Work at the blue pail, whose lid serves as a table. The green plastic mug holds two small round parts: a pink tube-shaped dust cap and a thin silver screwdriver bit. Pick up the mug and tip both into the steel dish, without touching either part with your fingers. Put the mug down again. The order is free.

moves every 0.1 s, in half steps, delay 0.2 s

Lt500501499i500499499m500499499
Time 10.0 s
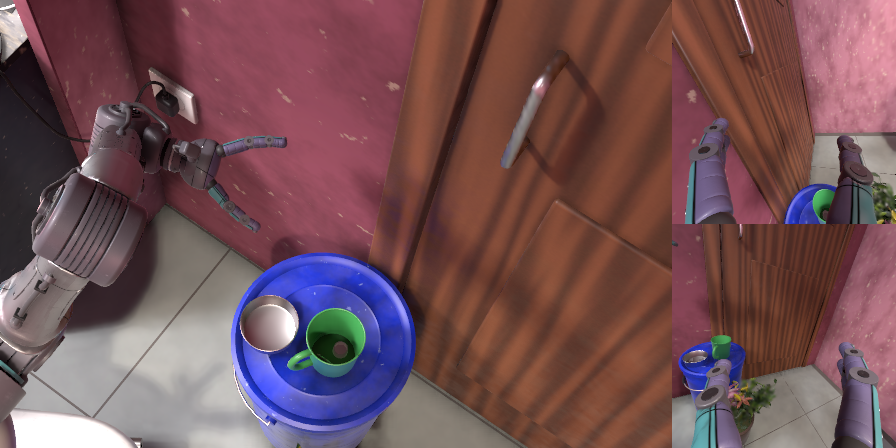C567 R457787252590507544544473414083t500450596i508549597m492549597e390745207 L494759373596507473473533410083t500550596i508451597m492451597e455721341

Lt500508496i500492496m500492496
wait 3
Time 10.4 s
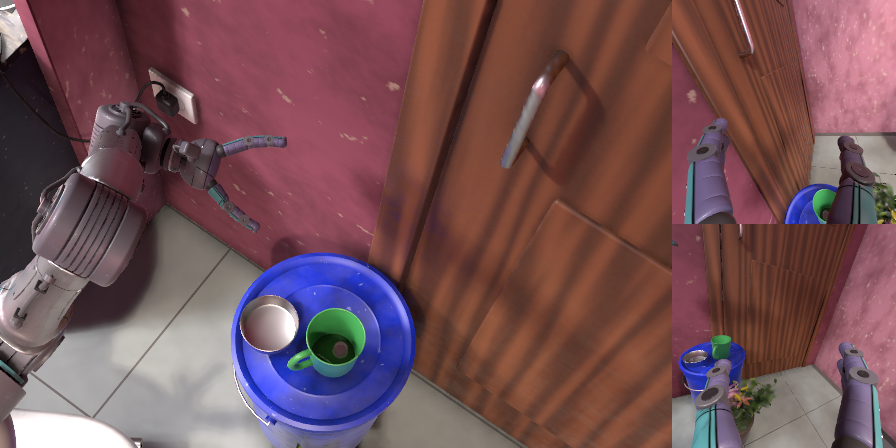C567 R457787252590507544544473414083t500450596i508549597m492549597e390745207 L494759373596507473473533410083t500552595i508449596m492449596e455721341

Lt500501499
hold
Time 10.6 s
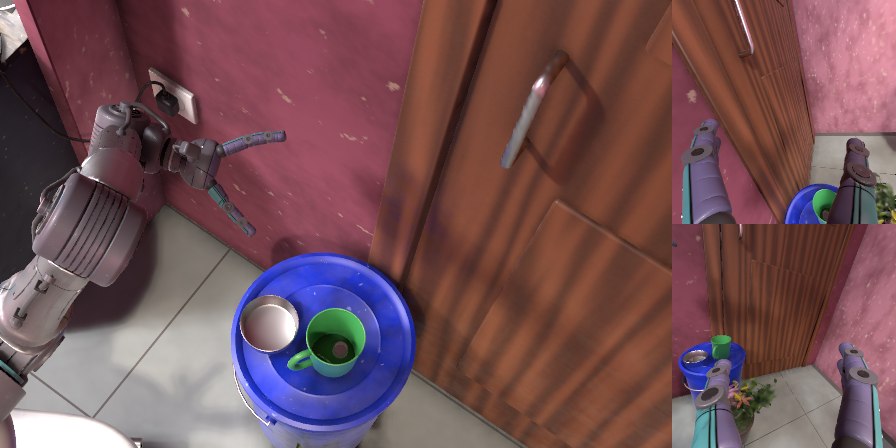C567 R457787252590507544544473414083t500450596i508549597m492549597e390745207 L494759373596507473473533410083t500558592i508443593m492443593e455721341

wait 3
L515514503498496506500
L534530507498494513500
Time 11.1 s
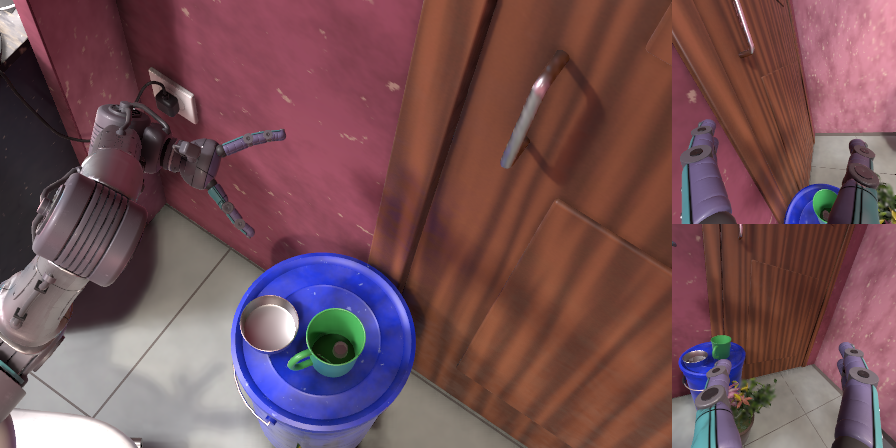C567 R457787252590507544544473414083t500450596i508549597m492549597e390745207 L494759373596507473473533410083t500558592i508443593m492443593e455721341

L547546506495492521500
L553560501494488525500
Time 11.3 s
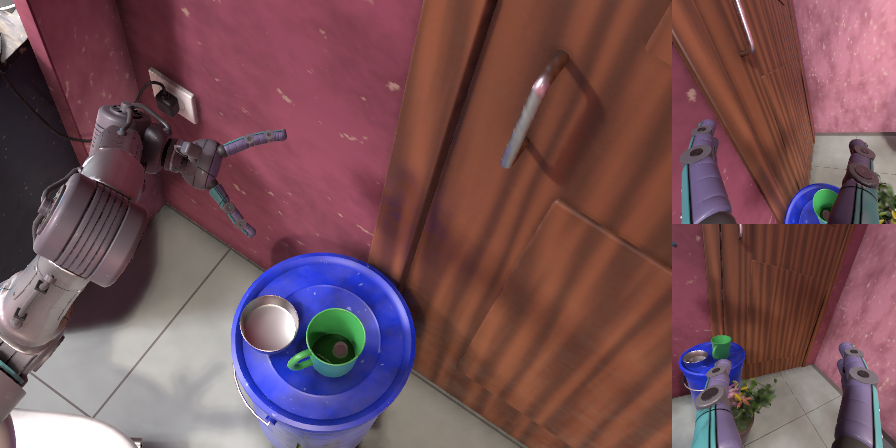C567 R457787252590507544544473414083t500450596i508549597m492549597e390745207 L496760373596508474473533409083t500558592i508443593m492443593e456721341

L553574494495486528500
L549584486494484530500
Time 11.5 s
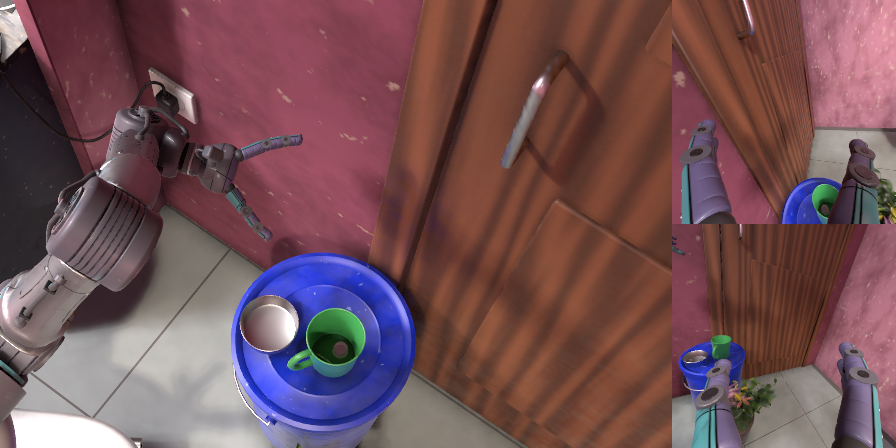C567 R457787252590507544544473414083t500450596i508549597m492549597e390745207 L501765374596515477473529408083t500558592i508443593m492443593e460723341

L541588480494484530500
L533590474495486531500
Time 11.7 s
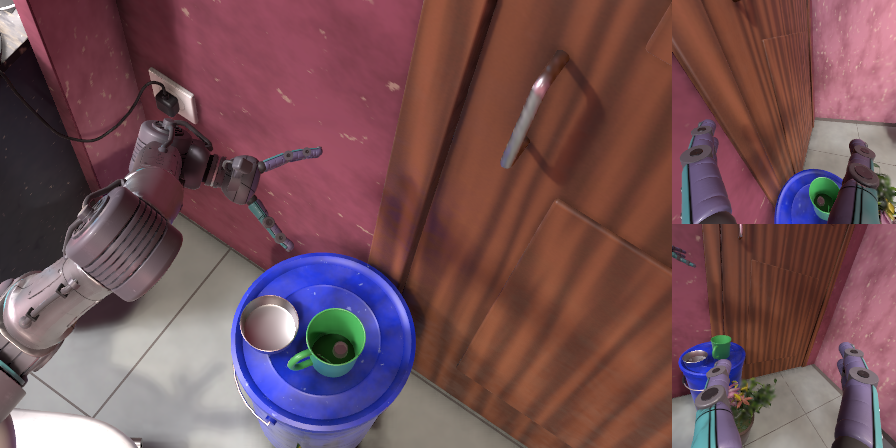C567 R457787252590507544544473414083t500450596i508549597m492549597e390745207 L508775373595527483476523406083t500558592i508443593m492443593e466728338

L524592470494486533500e535538471
L515594469492484531500e534540470
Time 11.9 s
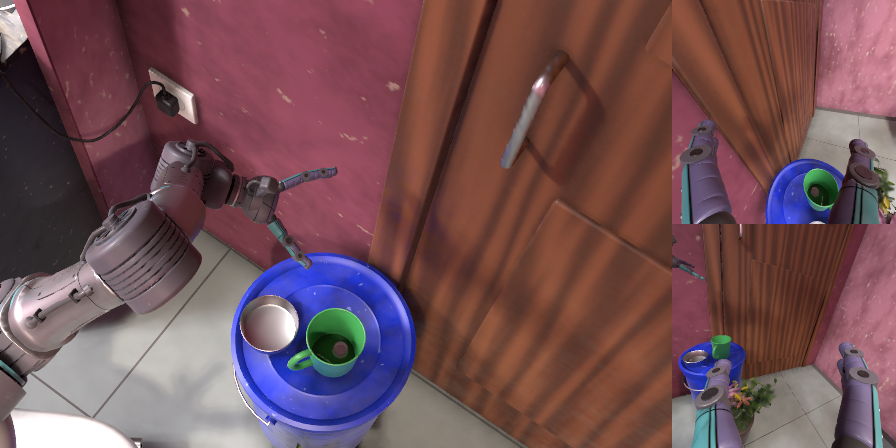C567 R457787252590507544544473414083t500450596i508549597m492549597e390745207 L512785371592537487479518404083t500558592i508443593m492443593e470731336

L506592467492484531500e529538474
L499592467494486533500
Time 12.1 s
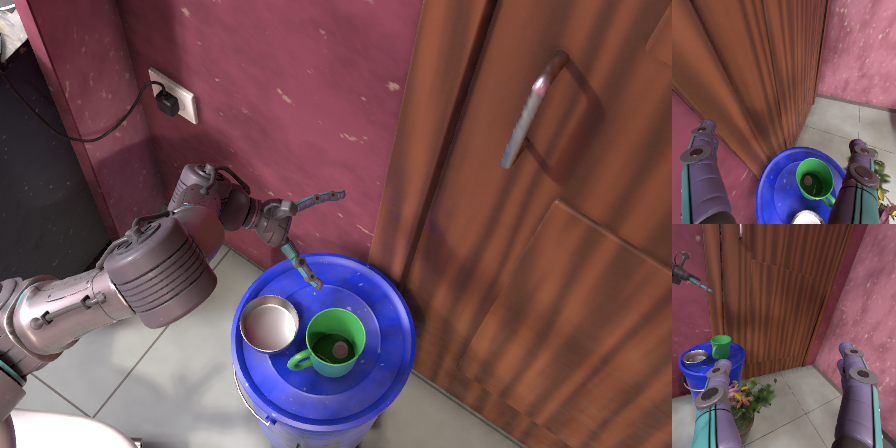C567 R457787252590507544544473414083t500450596i508549597m492549597e390745207 L514796368587548491483514402083t500558592i508443593m492443593e474736333

L489590467494486533500
L479586468495484531500
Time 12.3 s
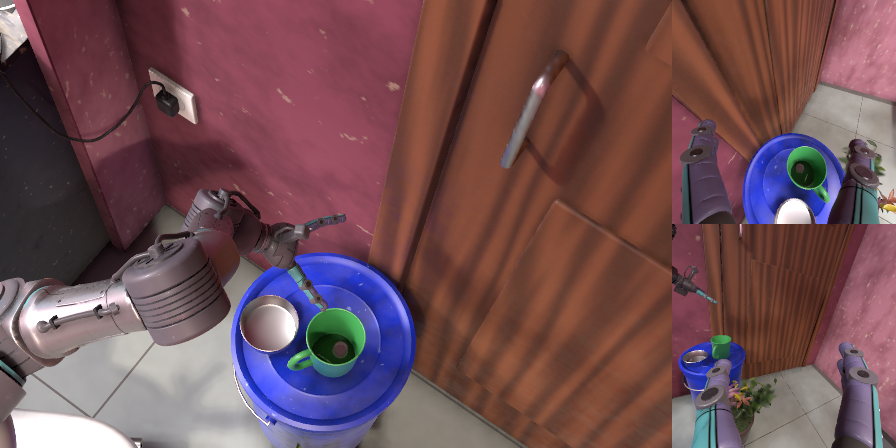C567 R457787252590507544544473414083t500450596i508549597m492549597e389745207 L515806364581558495487509401083t500558592i508443593m492443593e477740330

L473580469494484530500
L471574472494486530500e517534483
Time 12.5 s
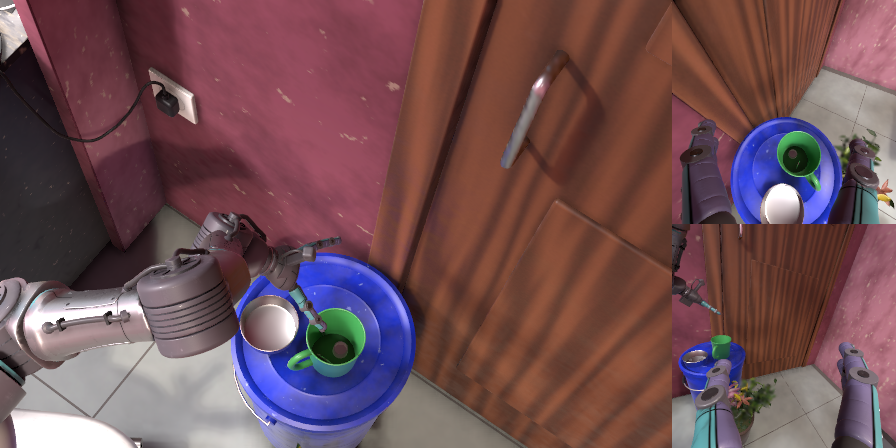C567 R457787252590507544544473414083t500450596i508549597m492549597e390745207 L513816361574567497492505401083t500558592i508443593m492443593e479743328

L477562481494488525500e515532486
L485548487496492519500
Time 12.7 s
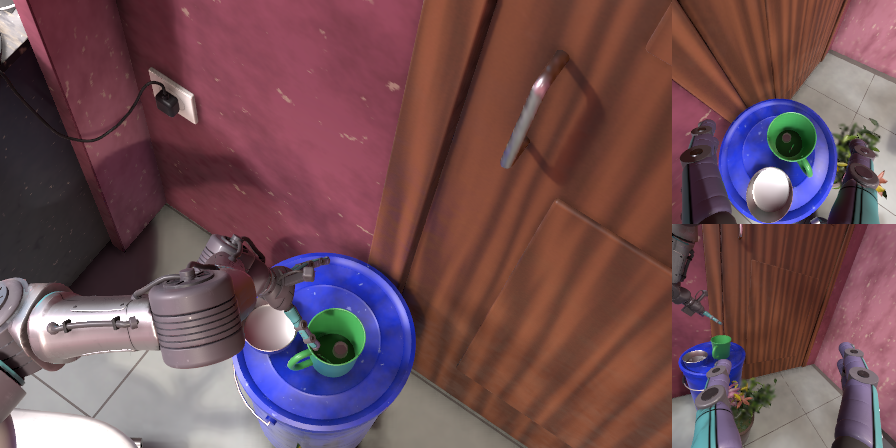C567 R457787252590507544544473414083t500450596i508549597m492549597e390745207 L510825357566575500497502400083t500558592i508443593m492443593e481747327

L492526494497496510500
L497508498
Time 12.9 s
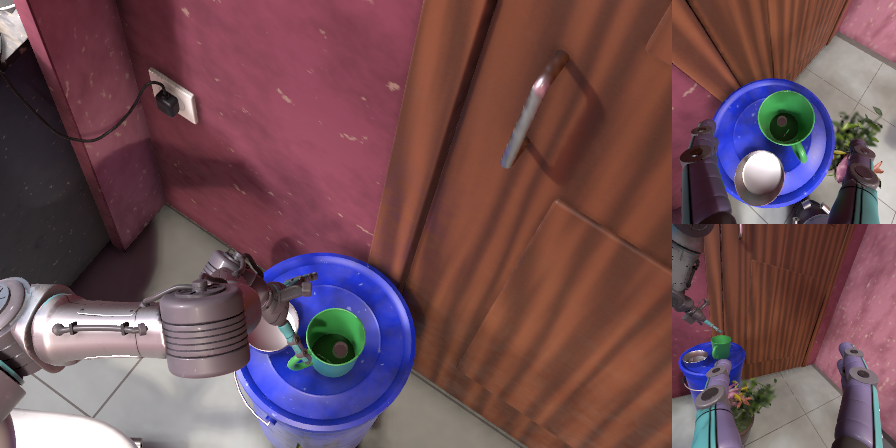C567 R457787252590507544544473414083t500450596i508549597m492549597e390745207 L508831356560580501501501400083t500558592i508443593m492443593e482750326

hold
hold
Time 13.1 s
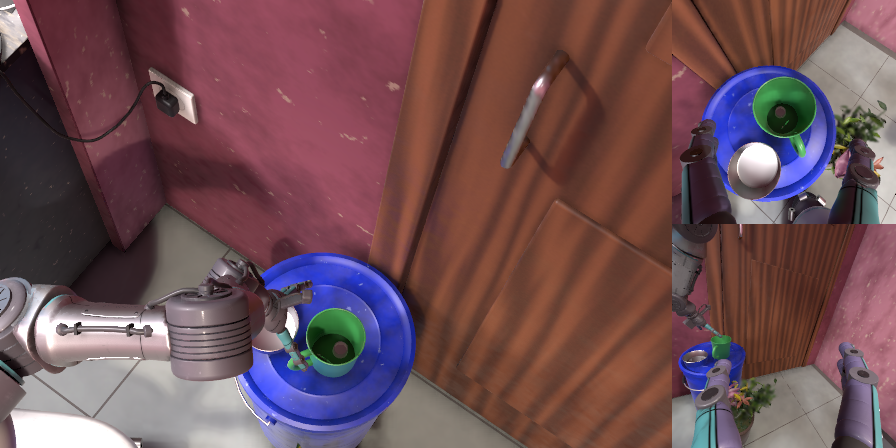C567 R457787252590507544544473414083t500450596i508549597m492549597e390745207 L507833355557582501502500400083t500558592i508443593m492443593e482750326

L510512500
L519526501
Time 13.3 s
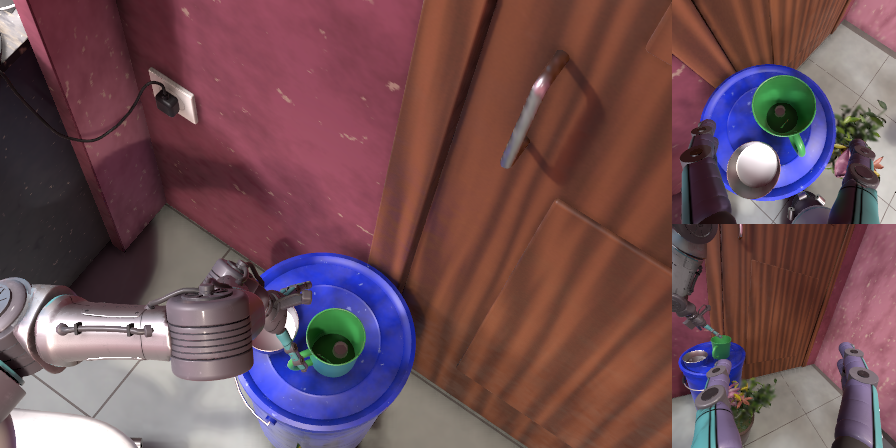C567 R457787252590507544544473414083t500450596i508549597m492549597e390745207 L507833355557582501502500400083t500558592i508443593m492443593e482751326

L526538501
L530544502
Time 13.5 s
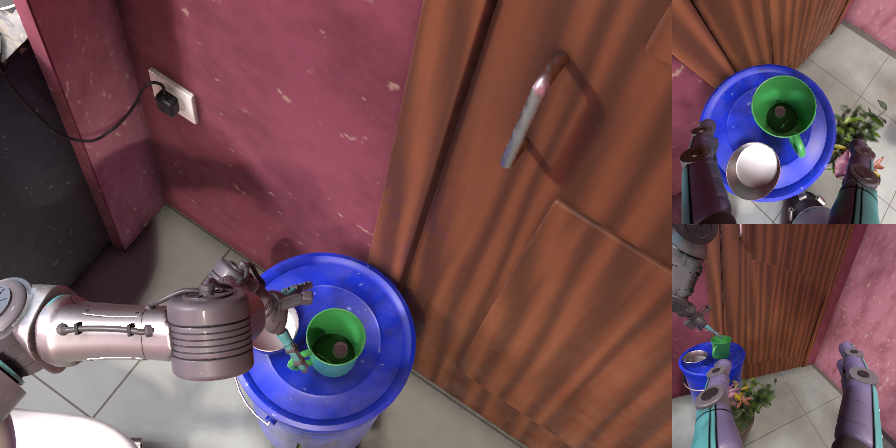C567 R457787252590507544544473414083t500450596i508549597m492549597e390745207 L508835355557582501502500400083t500558592i508443593m492443593e483753327

L530544502
L527540500
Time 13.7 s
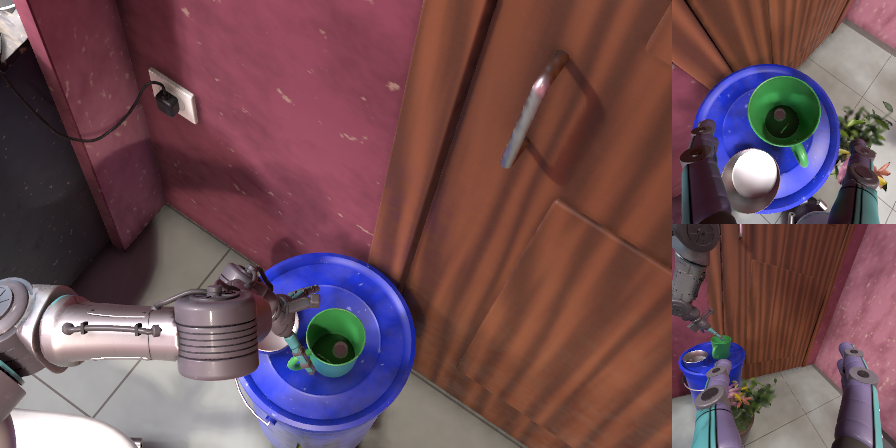C567 R457787252590507544544473414083t500450596i508549597m492549597e390745207 L511840355557582501502500400083t500558592i508443593m492443593e485757328

L522532501
L517522500
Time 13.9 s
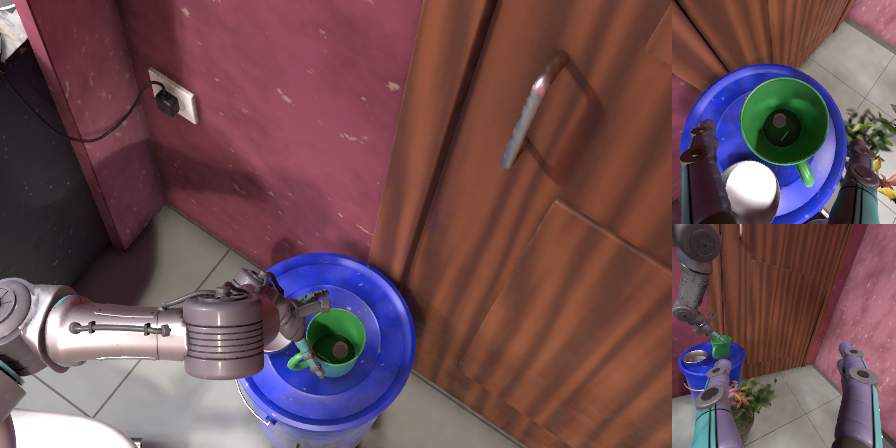C567 R457787252590507544544473414083t500450596i508549597m492549597e390745207 L514843355557582501502500400083t500558592i508443593m492443593e485760328

L507512500
L503504500
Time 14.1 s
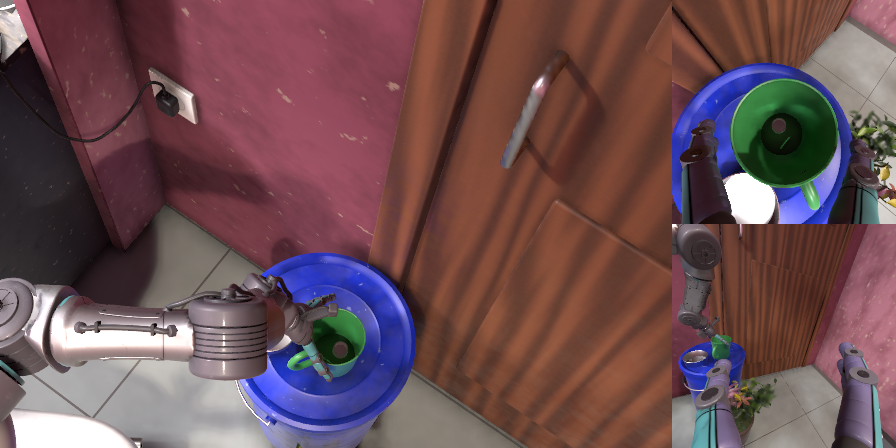C567 R457787252590507544544473414083t500450596i508549597m492549597e390745207 L517848355557582501502500400083t500558592i508443593m492443593e486764329

hold
hold
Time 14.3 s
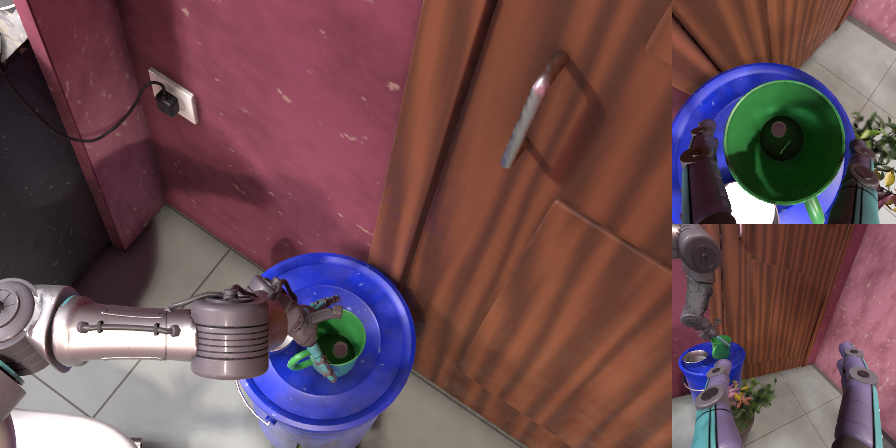C567 R457787252590507544544473414083t500450596i508549597m492549597e390745207 L517849355557582501502500400083t500558592i508443593m492443593e486764330

Lt500491504i500510504m500510504
Lt500487505i500513504m500513504
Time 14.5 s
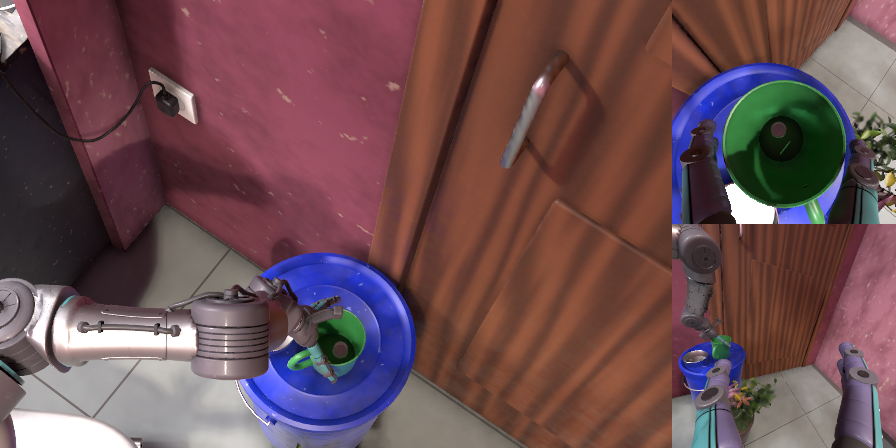C567 R457787252590507544544473414083t500450596i508549597m492549597e390745207 L518849355557582501502500400083t500558592i508443593m492443593e486765330

Lt500484504i500515503m500515503
Lt500488502i500508502m500508502
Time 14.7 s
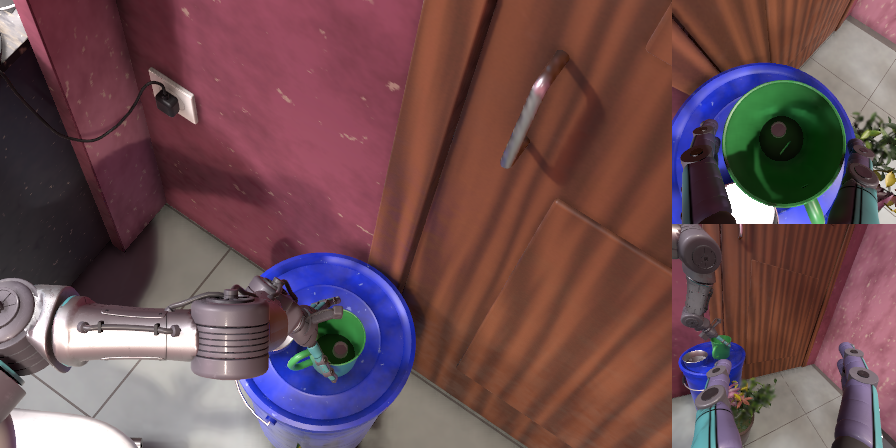C567 R457787252590507544544473414083t500450596i508549597m492549597e390745207 L518849355557582501502500400083t500552595i508450596m492450596e486765330

Lt500494503i500505502m500504502
Lt500489504i500511504m500509503
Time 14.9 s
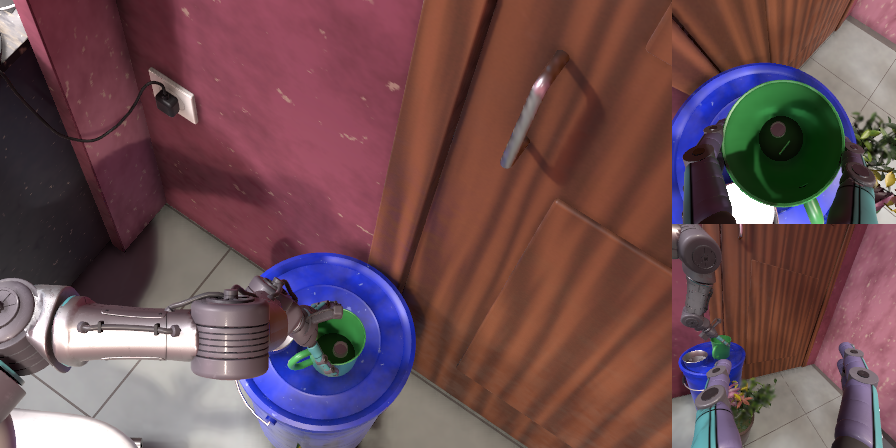C567 R457787252590507544544473414083t500450596i508549597m492549597e390745207 L518849355557582501502500400079t500545596i508455596m492456596e486765330

Lt500484504i500517504m500515504
Lm500514503
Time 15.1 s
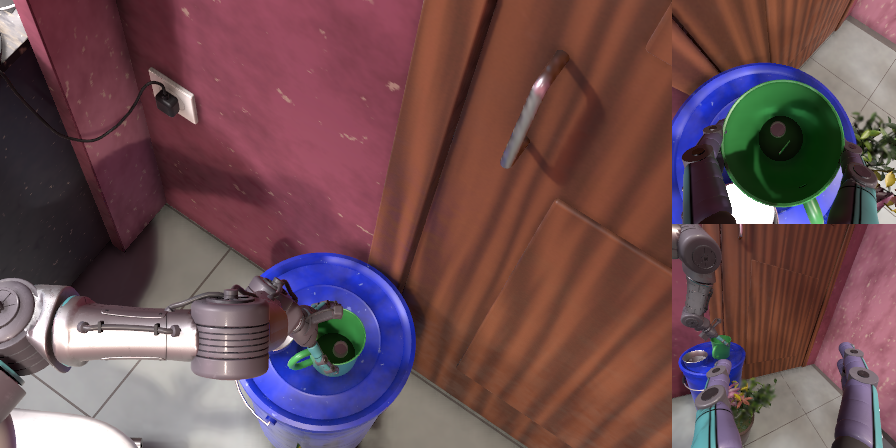C567 R457787252590507544544473414083t500450596i508549597m492549597e390745207 L518849355557582501502500400080t500545597i508454597m492455597e486765330

Lt500483502m500515502
Li500518503
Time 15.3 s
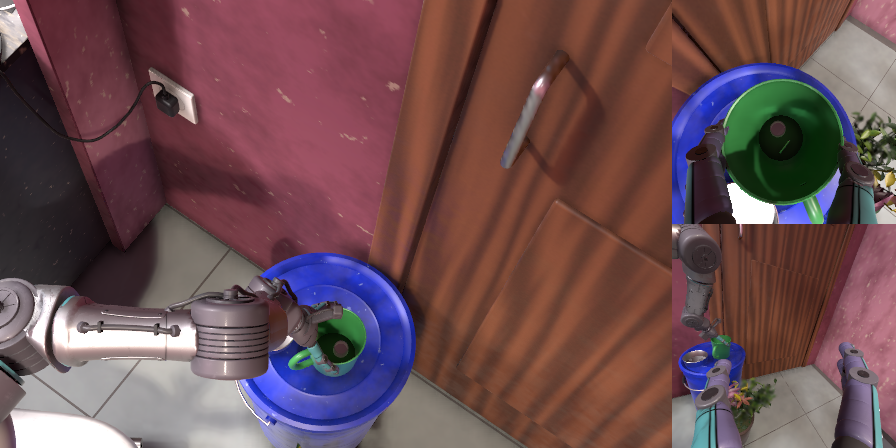C567 R457787252590507544544473414083t500450596i508549597m492549597e390745207 L518849355557582501502500400077t500544597i508454597m492456597e486765329

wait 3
L500480500502500501500e497486490
L497462500503500502500
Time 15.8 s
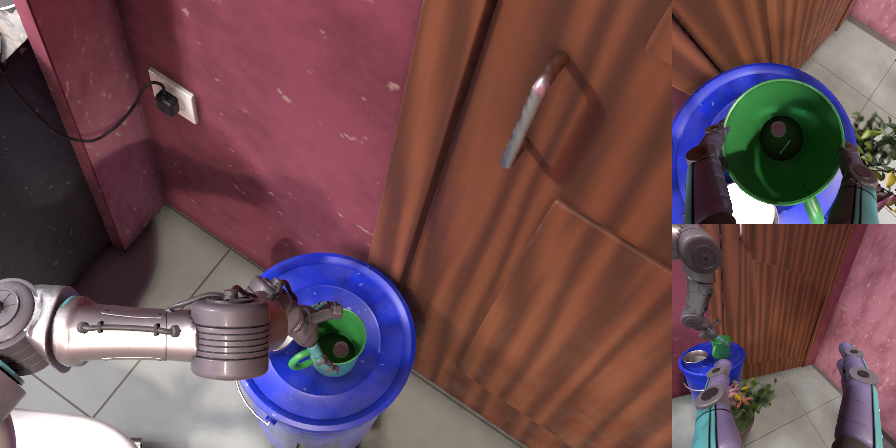C567 R457787252590507544544473414083t500450596i508549597m492549597e390745207 L518849355557582501502500400077t500544597i508455597m492456597e486765329

L495452504510502510500
L490450507516504519500
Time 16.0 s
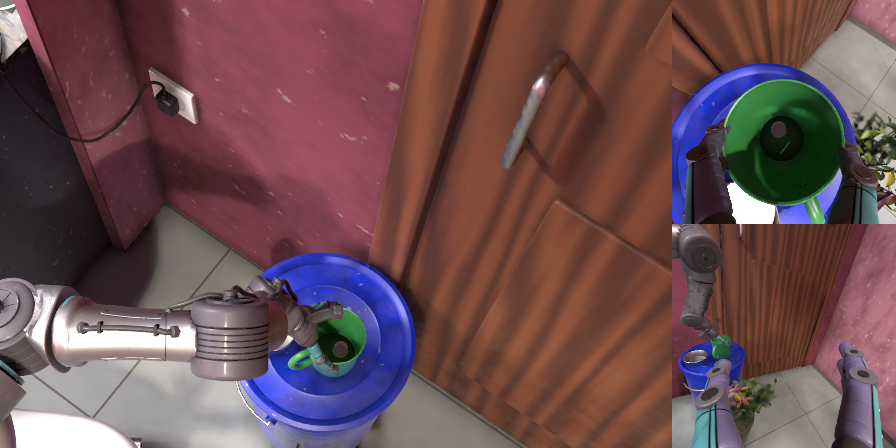C567 R457787252590507544544473414083t500450596i508549597m492549597e390745207 L518847355557582501502500400077t500544597i508455597m492456597e486763329

L481456513523506523500
L474468519526506526500
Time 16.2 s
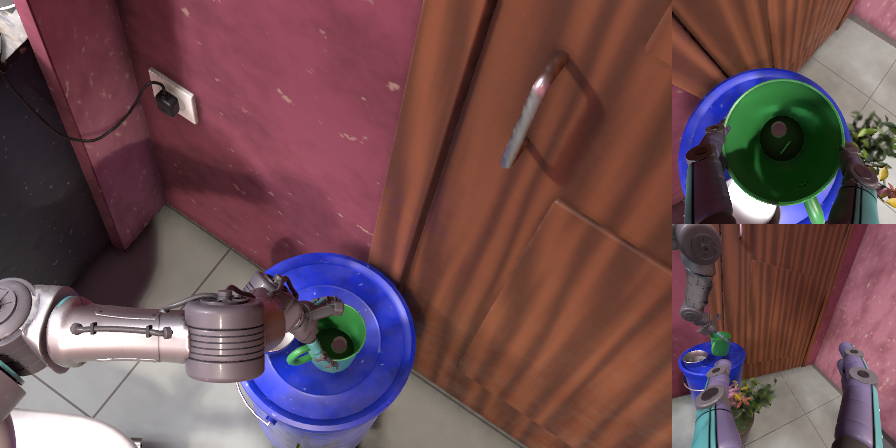C567 R457787252590507544544473414083t500450596i508549597m492549597e390745207 L517841356553585505501505400077t500544597i508455597m492456597e484755327

L471482521527506524500
L467492523527506524500
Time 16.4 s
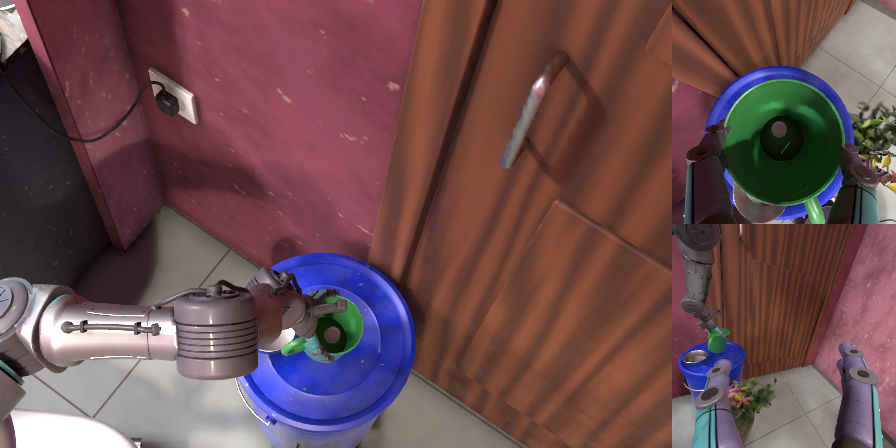C567 R457787252590507544544473414083t500450596i508549597m492549597e390745207 L514837357545588512497514401077t500544597i508455597m492457597e482751326

L463498525527506524500
L459500527527504524500
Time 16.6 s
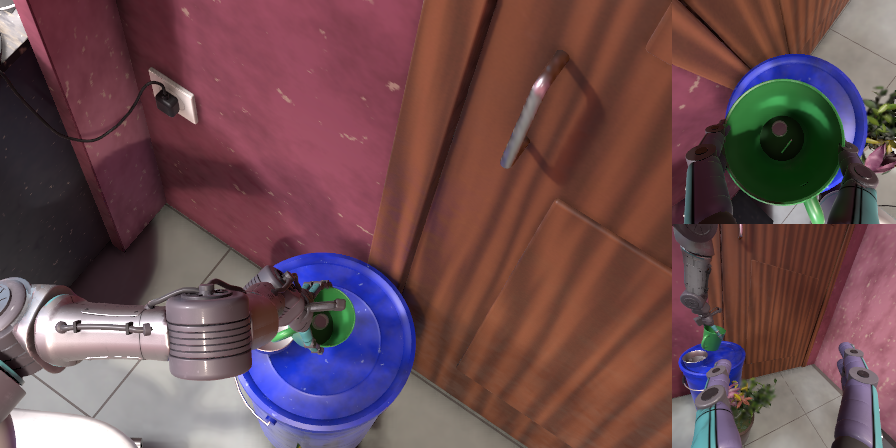C567 R457787252590507544544473414083t500450596i508549597m492549597e390745207 L511835360537591520494524403077t500544597i508455597m492457597e481749324

L458502529529504525500
L458506529529506525500
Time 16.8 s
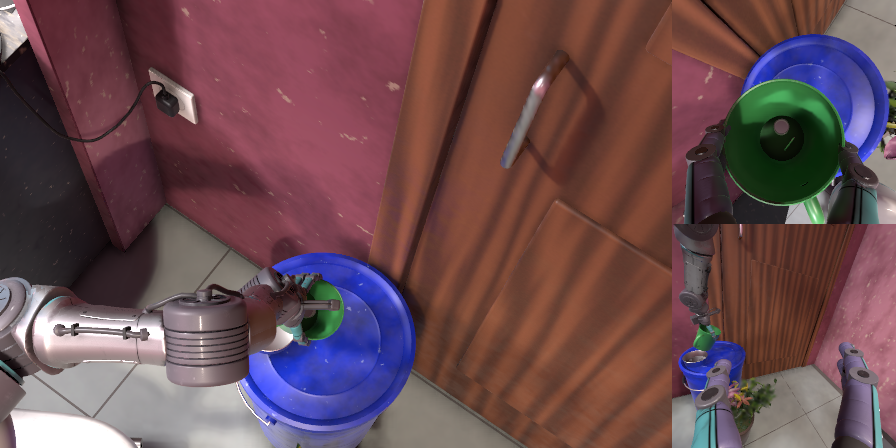C567 R457787252590507544544473414083t500450596i508549597m492549597e390745207 L508835362531591526490530405077t500544597i508455597m492457597e481750323

L460508525527506524500
L461508524528506522500
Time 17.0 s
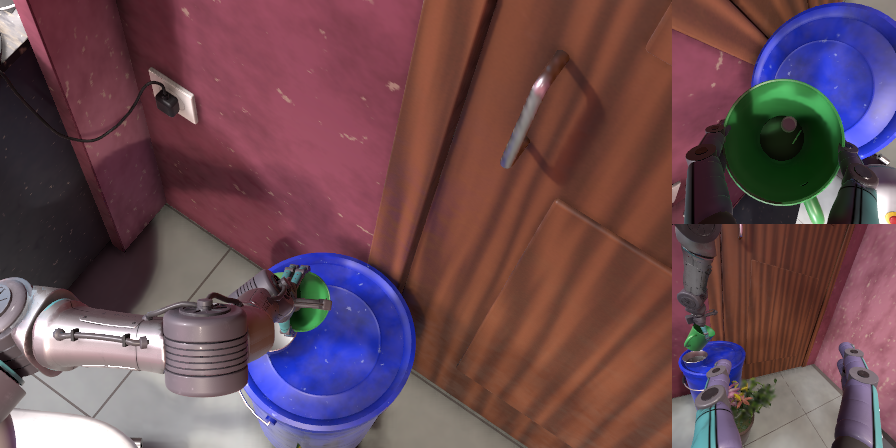C567 R457787252590507544544473414083t500450596i508549597m492549597e390745207 L502836366521590538484541410077t500544597i508455597m492457597e481752320

L464512523530506524500
L466514520530506524500
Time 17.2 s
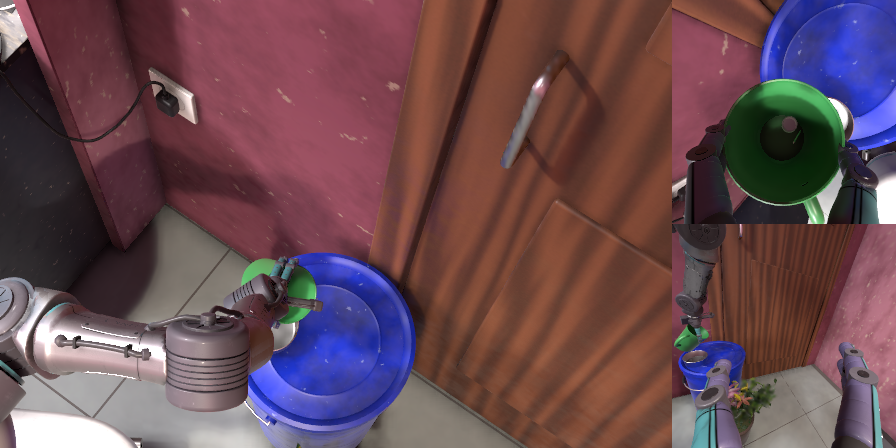C567 R457787252590507544544473414083t500450596i508549597m492549597e390745207 L497837369515588546478548415077t500544597i508455597m492457597e482756316

L471516516528506522500
L475518511529506521500
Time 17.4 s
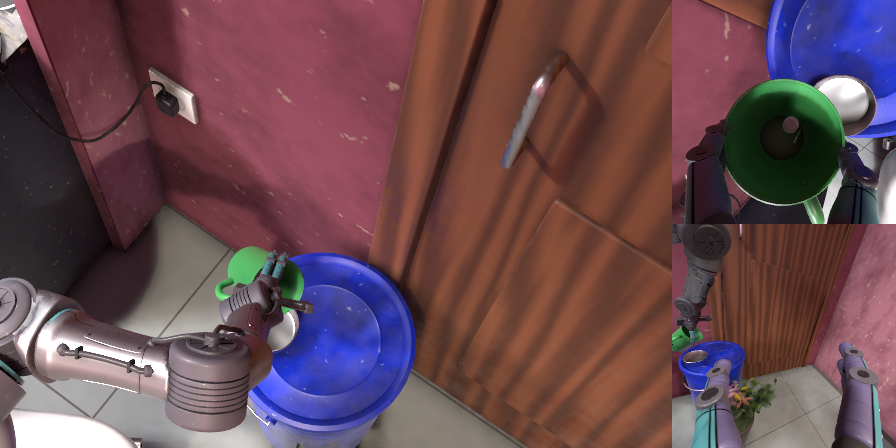C567 R457787252590507544544473414083t500450596i508549597m492549597e390745207 L493838372508583556471555422077t500544597i508455597m492457597e482761313

L481518509526504519500
L488514504521504515500
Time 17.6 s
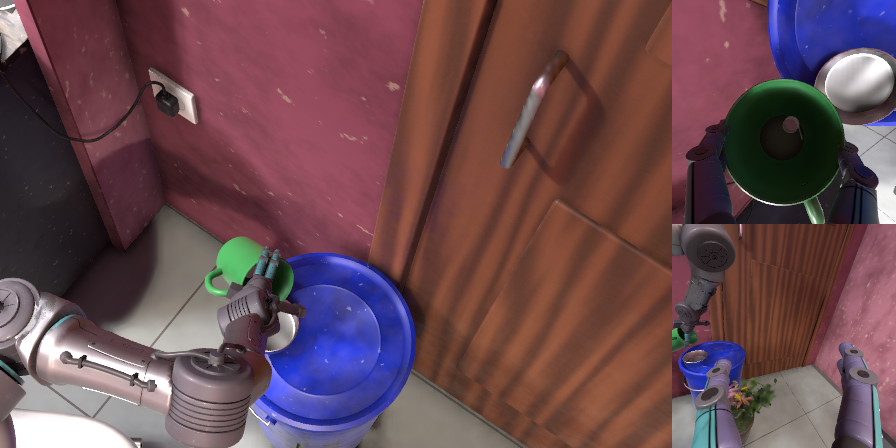C567 R457787252590507544544473414083t500450596i508549597m492549597e390745207 L490840373503577564465561429077t500544597i508455597m492457597e482766310

L494508501511502508500
hold
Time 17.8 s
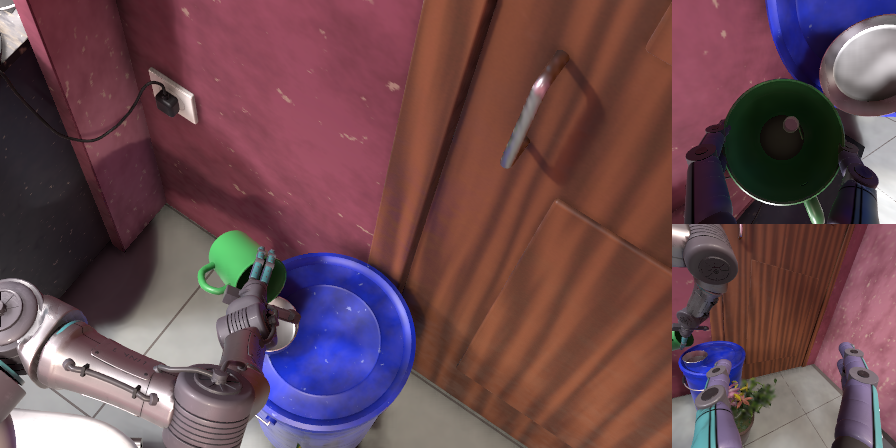C567 R457787252590507544544473414083t500450596i508549597m492549597e390745207 L488842374499571571460565435077t500544597i508455597m492457597e481770308

hold
L500500500
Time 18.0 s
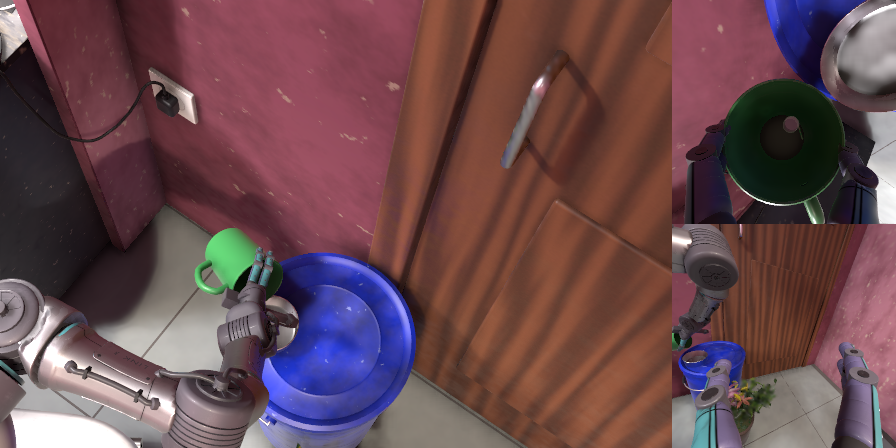C567 R457787252590507544544473414083t500450596i508549597m492549597e390745207 L488842374498568573458566438077t500544597i508455597m492457597e481770308

L500502500502500501500
L498508499510502507500e502506504
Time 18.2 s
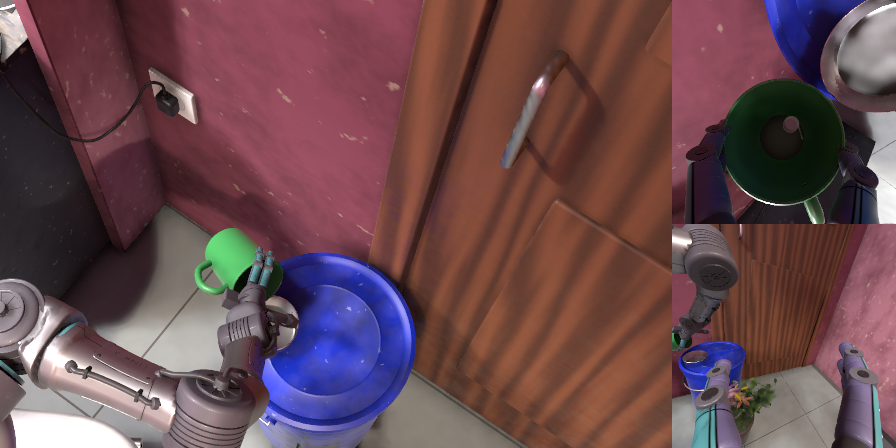C567 R457787252590507544544473414083t500450596i508549597m492549597e390745207 L488842374498568573458566438077t500544597i508455597m492457597e481770308

L497514498520504514500
L501520496526506519500
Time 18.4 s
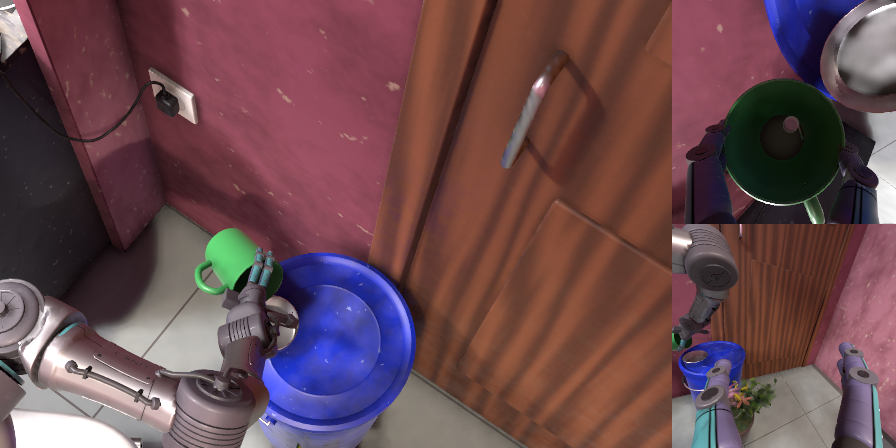C567 R457787252590507544544473414083t500450596i508549597m492549597e390745207 L488843374497567574457566439077t500544597i508455597m492457597e482771309

L504524491531506519500
L506522487531506519500
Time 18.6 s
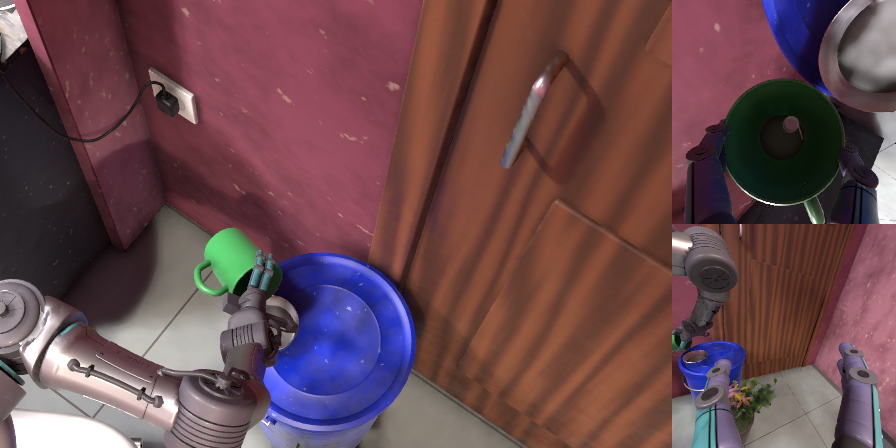C567 R457787252590507544544473414083t500450596i508549597m492549597e390745207 L488844374495560580452568445077t500544597i508455597m492457597e482774309

L509514487531506519500
L508508489527504517500
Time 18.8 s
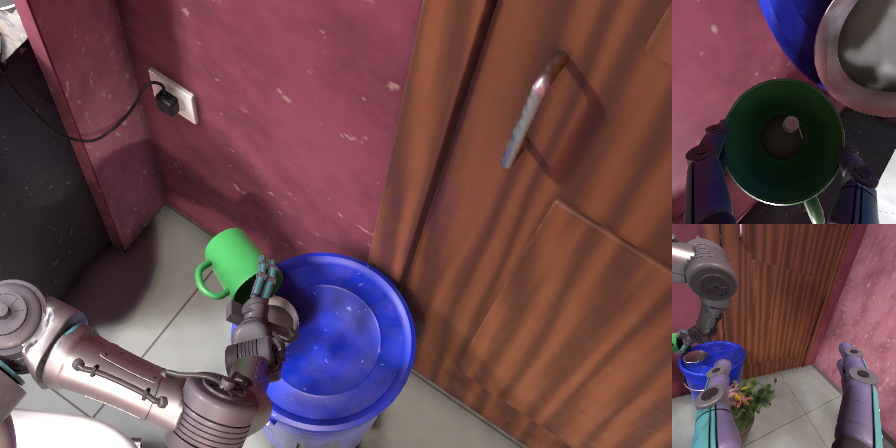C567 R457787252590507544544473414083t500450596i508549597m492549597e390745207 L488847373493550586446570454077t500544597i508455597m492457597e481779309

L505504489524504515500
L504502491522504513500
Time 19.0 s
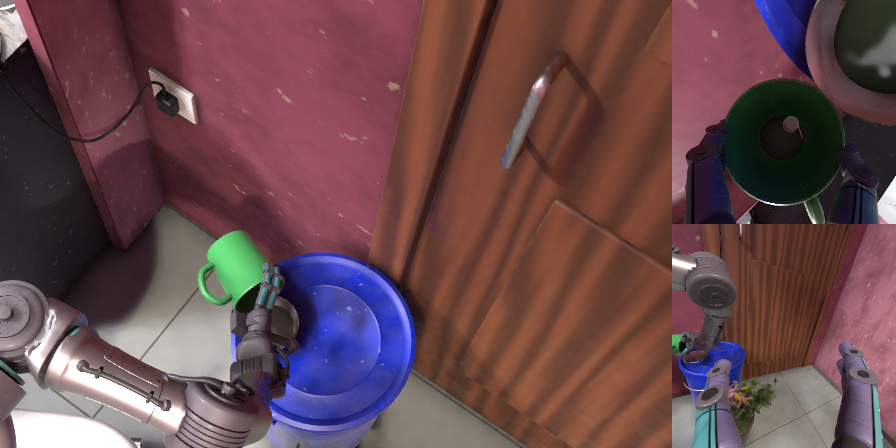C567 R457787252590507544544473414083t500450596i508549597m492549597e390745207 L489848372491540591440571463077t500544597i508455597m492457597e481783309

L505500493519502511500
L505500493517502510500
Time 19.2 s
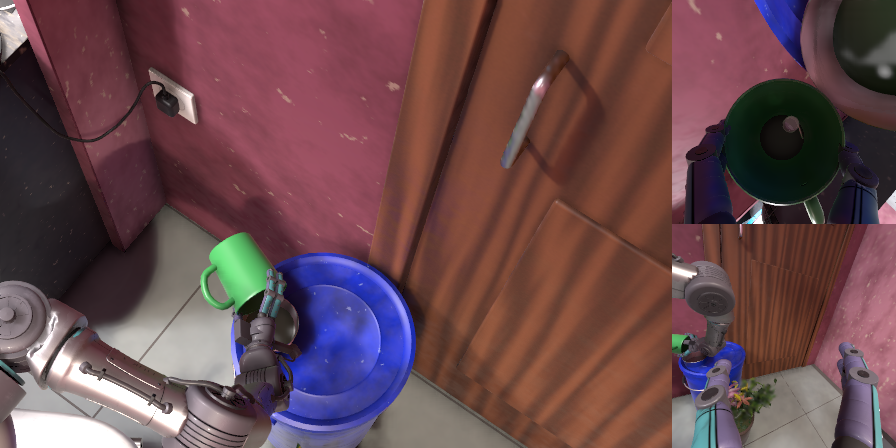C567 R457787252590507544544473414083t500450596i508549597m492549597e390745207 L490848371491531595435570470077t500544597i508455597m492457597e480786309

L503502492517502510500
L503502492517502510500
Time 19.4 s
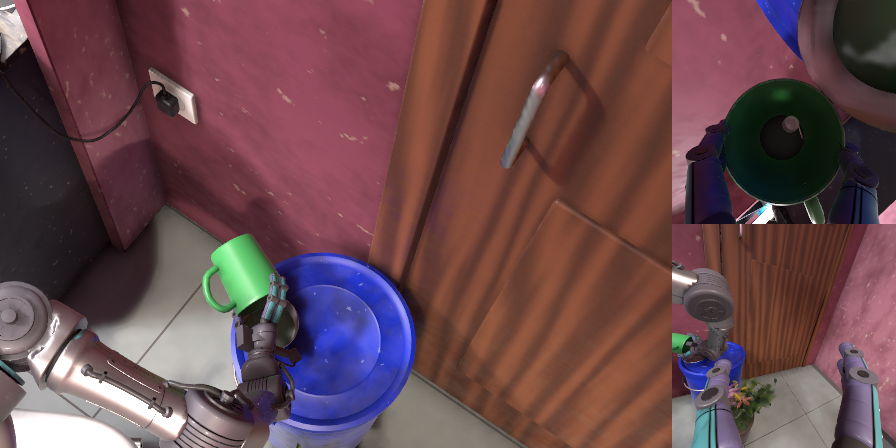C567 R457787252590507544544473414083t500450596i508549597m492549597e390745207 L490848370490524596432570475077t500544597i508455597m492457597e479789309

L505502493517500510500
L505502493517500510500
